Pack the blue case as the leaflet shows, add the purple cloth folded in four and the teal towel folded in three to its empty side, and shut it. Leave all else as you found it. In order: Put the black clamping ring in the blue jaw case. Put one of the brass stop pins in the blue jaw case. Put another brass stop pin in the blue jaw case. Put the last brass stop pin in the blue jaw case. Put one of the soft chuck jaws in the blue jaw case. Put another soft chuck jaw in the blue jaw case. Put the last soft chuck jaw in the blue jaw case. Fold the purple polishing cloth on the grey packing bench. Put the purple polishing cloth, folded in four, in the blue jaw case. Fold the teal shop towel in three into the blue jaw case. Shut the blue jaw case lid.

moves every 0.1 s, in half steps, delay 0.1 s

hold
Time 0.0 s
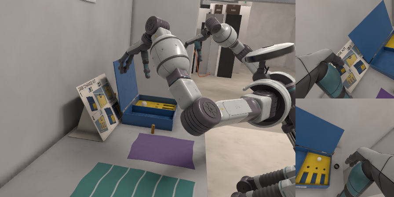C516 R578556709500600500417500556119t521486652i530630654m506630655e685545759 L490564572500600500583499445119t521514652i530370654m506370654e556584484

hold
Li501500500m501500500
Li503500500m502500500
Lm503500500
Li503500500
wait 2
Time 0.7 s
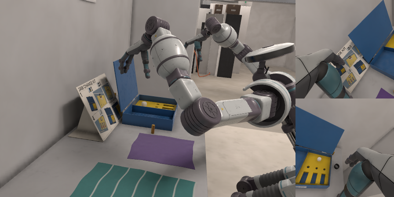C516 R578556709500600500417500556119t521486652i530630654m506630655e685545759 L490564572501600500583499445119t521514652i533371654m509370654e556584484

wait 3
Ri501500500m501500500
Ri503500500m502500500
Rm503500500
Ri503501500
hold
hold
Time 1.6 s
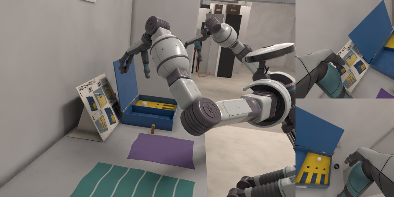C516 R578556709500600500417500556119t521486652i533630654m509630655e685545759 L490564572501600500583499445119t521514652i534371654m509370654e556584484

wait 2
B500500504
B500499514
B499498528
B499498543
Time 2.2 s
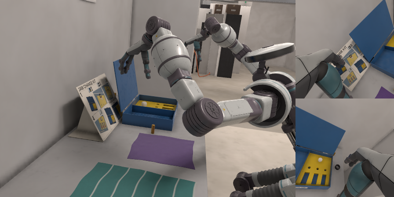C516 R576557707500600500416500554119t521486652i534630654m509630655e683545759 L490564567501600500585499447119t521514652i534371654m509370654e557584482

B499497556
B499496566
B499496574
B499496578
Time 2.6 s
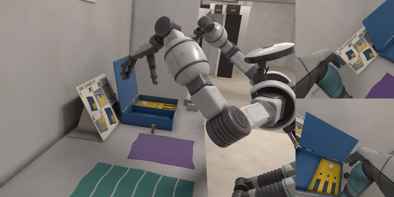C516 R560557686500600500408500540119t521486652i534630654m509630655e660545756 L498564535501600500592499461119t521514652i534371654m509370654e576584464

B498495580
B498495579
B498496576
B499496569
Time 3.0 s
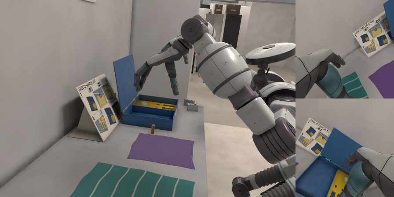C516 R544556655500600500402500519119t521486652i534630654m509630655e626545745 L517564493501600500598500482119t521514652i534371654m509370654e608584441

B499497560
B500497548
B500498535
B500499520
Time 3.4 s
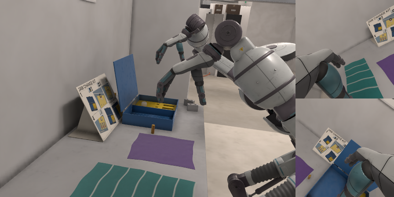C516 R537556630500600500400500503119t521486652i534630654m509630655e601545731 L536564467500600500600500498119t521514652i534371654m509370654e637584429

hold
hold
hold
hold
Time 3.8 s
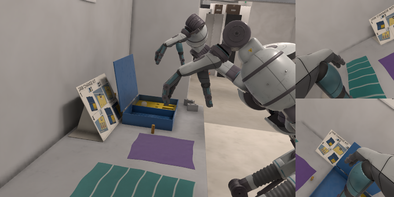C516 R536556627500600500400500501119t521486652i534630654m509630655e597545728 L539564464500600500600500500119t521514652i534371654m509370654e643584427

hold
R500510516500496500500t500501501i500498501m500499500 Lt500499500i500504501m500501500
R496522537500494500500t500504501i500495501m500495500 Lt500496501i500508501m500505500
R492536565500490500500t500508501i500492501m500492500 Lt500492501i500510501m500508500
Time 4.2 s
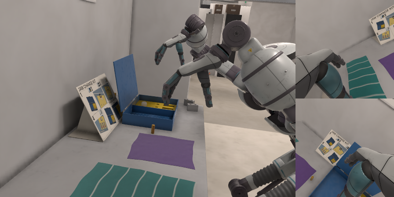C516 R536558629500600500400500499119t521487652i534629654m509630655e597546729 L539564463501600500600499501119t522513652i534373654m509370654e643584427

R489546583498486501500t500510501i500491500m500490500 Lt500490501i500510500m500510500
R487554594498482501500t500511500i500494498m500489500e561560571 Lt500489501i500510500m500511500
R487556597500482500500t500510500i500497498m500489500e567558569 Lt500490500i500510500m500511500
R489556595500482500500t500510500i500496499m500489500e570562567 Lt500489500i500511500m500511500
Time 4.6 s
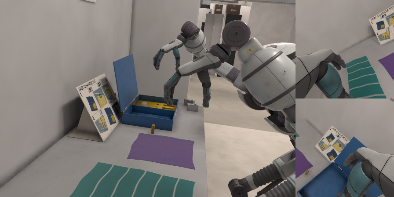C516 R534567645499600500401499489097t522499653i534616655m509617654e606557741 L539564464501600500600499500096t522501653i534387655m509383654e643584427

R487558597498482501500t500511500i500494500m500489500e573560560 Lt500489500i500511500m500511500
R487558600498482501500t500505500i500490500m500495500e577556556 Lt500489500i500511500m500511500
R488558601500482500500t500504500i500490500m500495500e573550547 Lt500489500i500510500m500511500
R488556598500482500500t500503500i500496500e569544540 Lt500490500i500510500m500511500
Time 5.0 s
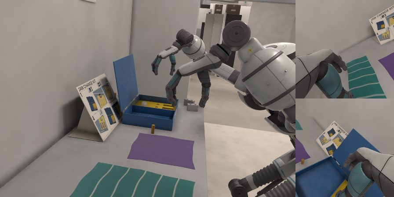C516 R531579665499600500403499476077t522510653i534608655m509606654e620568753 L539564463501600500600499501069t522488653i534400655m509397654e643583427

R487556597498482501500t499500500i500501500m500499500 Lt500490500i500511500m500511500
R489558595498482501500t500506500i500498500m500497500 Lt500491500i500511500m500512500
R488556598498482501500t500501500i500499500m500499500 Lt500491500i500506500m500511500
R488556598500482500500t500503500m500498500 Lt500490500i500506500m500505500
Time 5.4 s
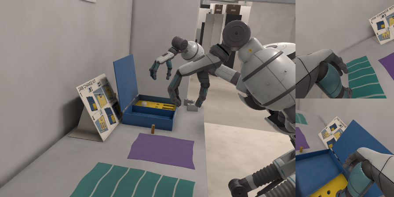C516 R529590684499600499407499464071t521513653i534605655m509603655e635577761 L539564463500600500600500501044t522476653i534414655m509411655e643583427

R487558600500482500500t500499500i500499500m501500500 Lt500491500m500505500
R487558597500482500500 Lt500496500
R487558597500482500500m500501500 Lm500501500
R487556597501484502500 Lt500499500m500501500
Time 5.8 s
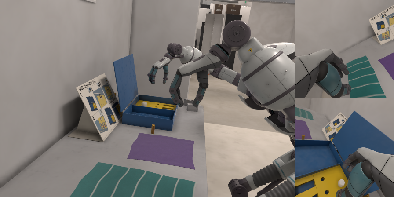C516 R527602704499600499412499452070t521513653i533603655m510603655e645583764 L539564464500600500600500501030t522468654i534418655m509417655e643583427

R487558597500484503500e529508508
R488558598500482503500e523506507
R488556598500482500500e512506503
R488558598500482500500e500510500
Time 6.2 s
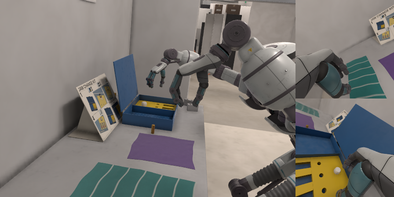C516 R525614724498600498419497441070t521513653i533603655m509604655e651585766 L539564464500600500600500501029t522467654i534418655m509417655e643583427

R485556598501482502500e494508499
R485558598501482502500
R489556595501482502500
R489554590503484500500
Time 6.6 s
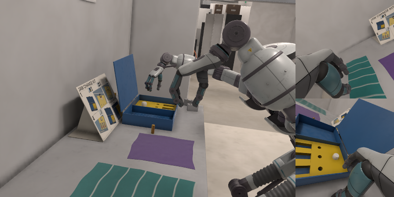C516 R522625744498600498427497431070t521513653i533603655m509604655e650587766 L539564464500600500600500501029t522467654i534418655m509418655e643584427

R490548581503486500500
R490538561502488499500
R493524543500492500500
R498512520
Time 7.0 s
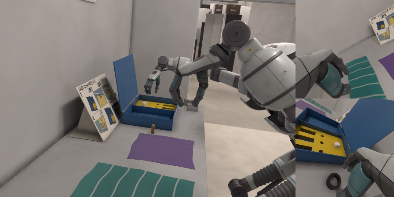C516 R520634759499600497435497424070t521513653i533603655m509604655e645589764 L539564464500600500600500501029t522467654i534418655m509418655e643584427

hold
hold
hold
hold
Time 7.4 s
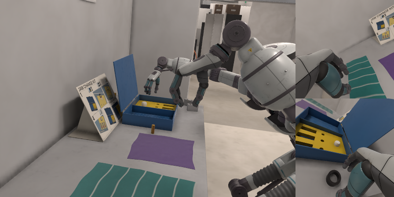C516 R520635760498600498435497424070t521513653i533603655m509604655e643590764 L539564463501600500600499501029t522467654i534418655m509418655e643584427

R501508489
R507514477
R510526467
R511534466
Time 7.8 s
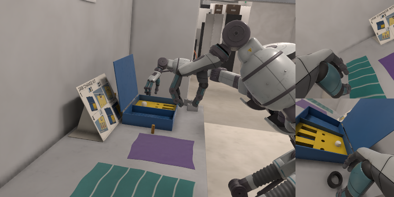C516 R521637757498600498435497424070t521513653i533603655m509604655e644590764 L539564464501600500600499501029t522467654i534418655m509418655e643584427

R509544475
R504546489500500500500e510498503
R502540499e503500500
R499528498
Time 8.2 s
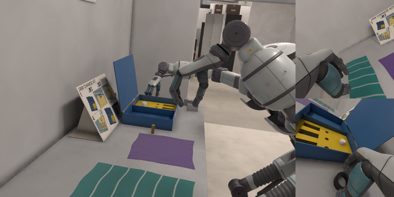C516 R523645753498600498435498424070t521513653i533603655m509604655e647591765 L539564464501600500600499501029t522467654i534418655m509418655e643584427

R502518499
hold
hold
hold
Rt500503500i500497500m500496500
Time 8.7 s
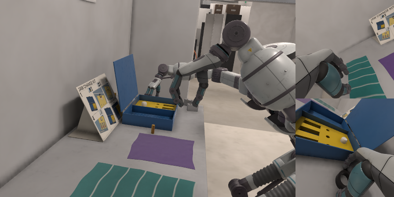C516 R523648753498600498435497424070t521513653i533603655m509604655e647591765 L539564463501600500600499501029t522467654i534418655m509418655e643583427

Rt500505500i500495500m500495500
Rm500495500
Rt500504500i500495500m500495500
Rt500504500i500495500m500495500
Rt500504500i500495500m500495500
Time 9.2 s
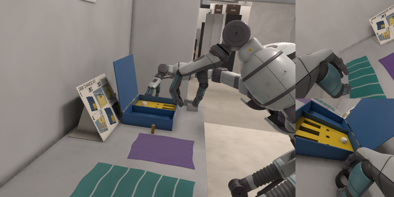C516 R523648753498600498435497424060t522517653i533598655m509598655e647591765 L539564464501600500600499501029t522467654i534418655m509418655e643583427

Rt500504500i500495500m500495500
Rt500499500i500495500m500495500
Ri500494500m500500499
Ri500494500m500501500
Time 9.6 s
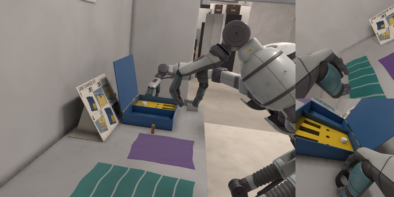C516 R523648753498600498435497424053t522520653i533592655m509593655e647591765 L539564464501600500600499501029t522467654i534418655m509418655e643583427

Ri500494500
Rt500509499i500497499m500495499
Rt501518498i499494498m500491498
Rt502525496i499491497m500489497
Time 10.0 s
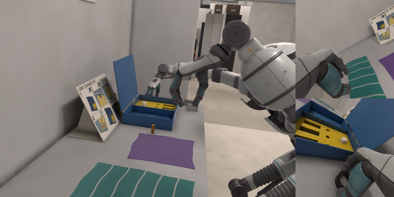C516 R523648753498600498435497424052t521518653i534588655m509593655e647591765 L539564463501600500600499501029t522467654i534418655m509418655e643583427

R500490500t502522497
R500474500t502522496i499489498m500489497
R495448494500498500500
R490426485500494500500
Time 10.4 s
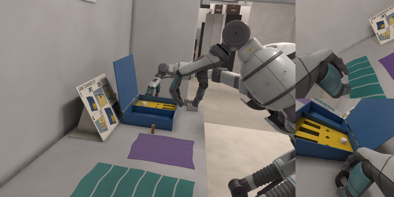C516 R523646753498600498435497424049t522521653i534588654m509592654e647591765 L539564464501600500600499501029t522467654i534418655m509418655e643583427

R482410471500490500500
R477406457500488500500
R472424438500486500500e455480487
R471454421500486500500
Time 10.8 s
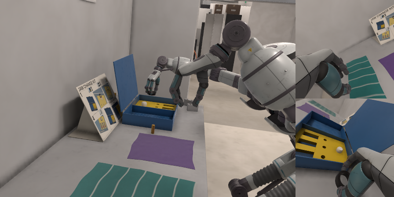C516 R519630748498600498440497420049t522521653i534588655m509592654e642589764 L539564464501600500600499501029t522467654i534418655m509418655e643583427

R470484407500486500500
R472506400500486500500
R473516397500488500500
R473518397500488500500
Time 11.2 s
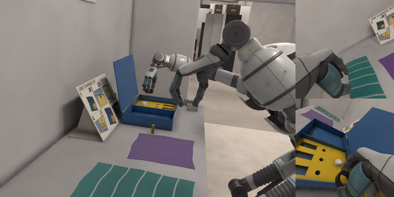C516 R513625731498600498448497415049t522521653i534588655m509592654e634587761 L539564463501600500600499501029t522467654i534418655m509418655e643584427

R473516401500488500500e454500480
R476514407500488500500e460498481
R483516430498492501500
R491522459
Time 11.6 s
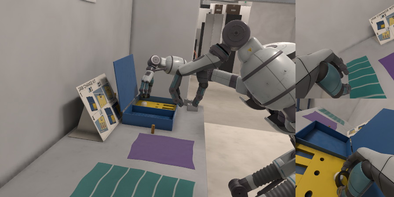C516 R508629711499600498455498411049t522521653i534588655m509592654e625588757 L539564464501600500600499501029t522467654i534418655m509418655e643583427

R496516485498498501500
R500510497
hold
hold
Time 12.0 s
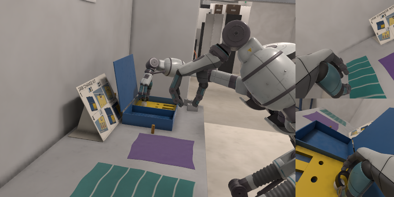C516 R507632705499600498457497410049t522521653i534588655m509592654e622589756 L539564464501600500600499501029t522467654i534418655m509418655e643583427

hold
R498506501
R498516504
R497520502
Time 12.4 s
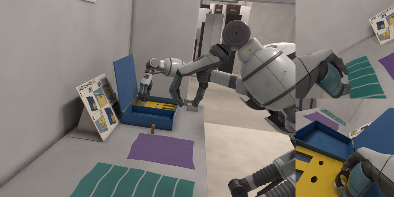C516 R507633705498600497457497410049t522521653i534588655m509592654e623590756 L539564463501600500600499501029t522467654i534418655m509418655e643583427

R498520501
R500522500
R500526500
R500526500
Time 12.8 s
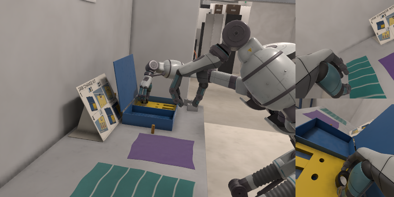C516 R506637705499600497457497410049t522521653i534588655m509592654e623591756 L539564464501600500600499501029t522467654i534418655m509418655e643583427

R500522500
R500514500
hold
hold
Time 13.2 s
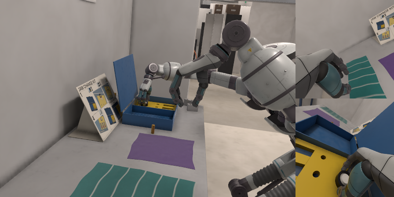C516 R506642705499600497457497410049t522521653i534588655m509592654e623593756 L539564464501600500600499501029t522467654i534418655m509418655e643583427

hold
R500502500t501516497i499491498m500492498
Rt500506499i500497499m500497499
R501500502t500499500i500501500m500501500
hold
R500500500i500501500m500501500
Rt500499500i500501500m500501500
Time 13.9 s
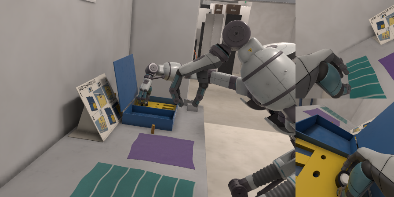C516 R506642705499600498457497410052t522519653i534590655m509593654e623593756 L539564463501600500600499501029t522467654i534418655m509418655e643583427

Rt500498500i500503500m500503500
Rt500494500i500509500m500507500
Rt500495500i499509500m500506500
Rt500498500m500503500
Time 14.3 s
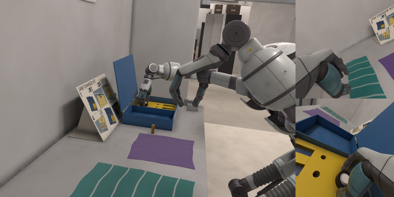C516 R506642705499600497457497410061t522516653i534596655m509598654e623593756 L539564464501600500600499501029t522467654i534418655m509418655e643583427

Rt500501500
Rt500502500
R500498500
hold
R500494500
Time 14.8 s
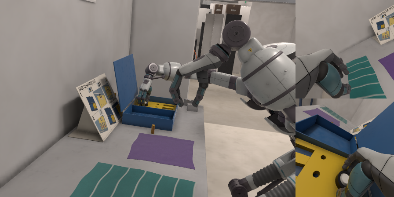C516 R506642705499600497457497410064t522516653i533600655m509600654e623593756 L539564464501600500600499501029t522467654i534418655m509418655e643583427

R500478500e497488500
R502460496499502498500e497482500
R504444476500508500500e501480502
R508444448500514500500e508482504
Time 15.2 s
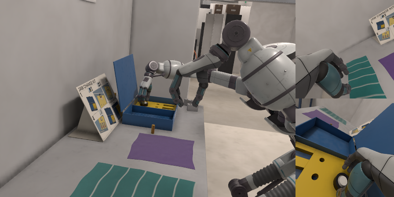C516 R506636705499600497456497410064t522516653i533600655m509600654e623591756 L539564464501600500600499501029t522467654i534418655m509418655e643584427

R511460417500522500500e508484504
R514484395498530501500e508492504
R515498384498534501500e504492502
R515500384498534501500e496492498
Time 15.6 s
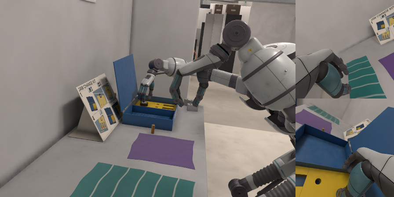C516 R508630688498600498441497419064t522516653i533600655m509600654e624588757 L539564463501600500600499501029t522467654i534418655m509418655e643583427

R515498384498534501500e483488491
R517498382498534501500
R517498382498534501500
R515498384498534501500
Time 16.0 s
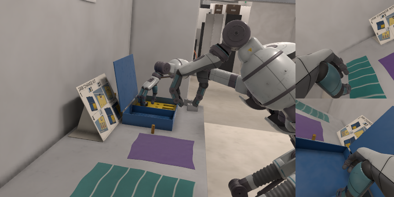C516 R512629664497600498424496436064t522516653i533600655m509600654e620586755 L539564463501600500600499501029t522467654i534418655m509418655e643583427

R514498382498534501500e443486466
R514498382498534501500e434484458
R515498384500534503500e426484448
R515498384500534503500e420490441
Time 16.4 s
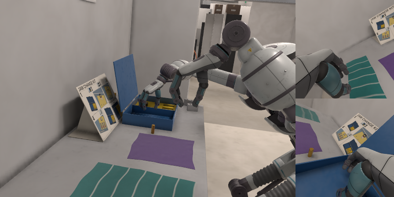C516 R514629641495600498411495455064t522516653i533600655m509600654e609583748 L539564464501600500600499501029t522467654i534418655m509418655e643584427

R517498382500534503500e413490428
R515498384500534500500e408488415
R515498389500532500500e412484411
R512498399500528500500e420484408
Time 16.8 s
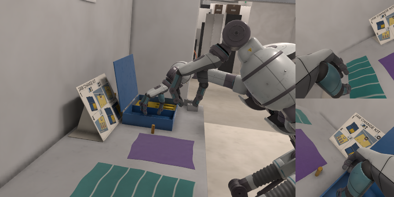C516 R517628617494600499403494478064t522516653i533600655m509600654e592581734 L539564464501600500600499501029t522467654i534418655m509418655e642584427

R511500423501522502500e440488427
R508498448501514502500
R504500476500508500500
hold
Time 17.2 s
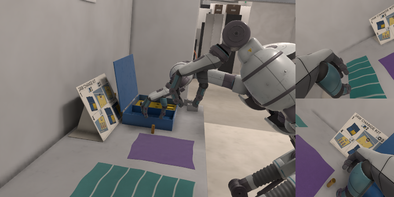C516 R519628603493600500401493491064t522516653i533600655m509600654e579579719 L539564463501600500600499501029t522467654i534418655m509418655e643584427

hold
R500500500
hold
R500502497t499504500i500497500m500497500
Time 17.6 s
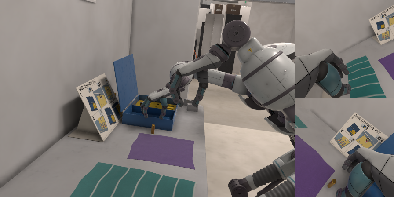C516 R519628603493600500401493492064t522516653i533600655m509600654e578578717 L539564464501600500600499501029t522467654i534418655m509418655e643584427

R502506493t499507500i500493500m500493500
R503512488t500510500i500490500m500490500
R504518482t500511500i500489500m500489500
R505522481t500510500i500494500m500494500
